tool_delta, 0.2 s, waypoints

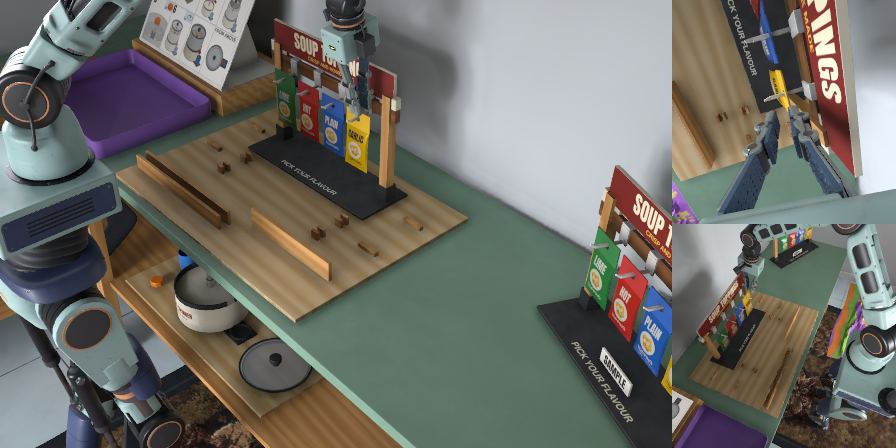R 49 793 1486, 14 98 12, 73 -18 66, 16. Base. Camera 1050, 0 59 80, 100 0 0

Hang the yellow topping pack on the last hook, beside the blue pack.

R501456480499500500540 B500500500
